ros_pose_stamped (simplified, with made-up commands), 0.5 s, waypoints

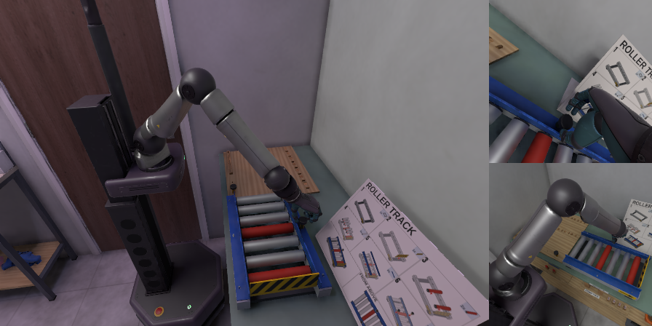R 598 -270 111, -1 -1 -100, 100 -2 -1, 37, tips 15 21 124, 23 73 125, 6 72 126, -10 40 66, -22 39 60. Base. Camera 325 -833 745, 9 83 -55, 99 -13 -3
pose: {position: {x: 0.5977, y: -0.2701, z: 0.1111}, orientation: {x: 0.714, y: 0.700, z: -0.004, w: 0.000}}
gripper: {position: 0.0365}
thumb: {thumb_x: 0.0148, thumb_y: 0.0211, thumb_z: 0.1244}
index: {index_x: 0.0233, index_y: 0.0728, index_z: 0.1248}
middle: {middle_x: 0.0058, middle_y: 0.0725, middle_z: 0.1258}
ring: {ring_x: -0.0098, ring_y: 0.0400, ring_z: 0.0658}
little: {little_x: -0.0216, little_y: 0.0394, little_z: 0.0596}
base: {forward: 0.0000, left: 0.0000, turn_left: 0.000}

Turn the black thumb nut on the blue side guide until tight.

pose: {position: {x: 0.5974, y: -0.2691, z: 0.1076}, orientation: {x: 0.202, y: 0.979, z: 0.002, w: -0.001}}
gripper: {position: 0.0317}
thumb: {thumb_x: 0.0147, thumb_y: 0.0214, thumb_z: 0.1244}
index: {index_x: 0.0233, index_y: 0.0698, index_z: 0.1258}
middle: {middle_x: 0.0068, middle_y: 0.0665, middle_z: 0.1258}
ring: {ring_x: -0.0099, ring_y: 0.0399, ring_z: 0.0658}
little: {little_x: -0.0214, little_y: 0.0394, little_z: 0.0597}
base: {forward: 0.0003, left: -0.0001, turn_left: 0.000}
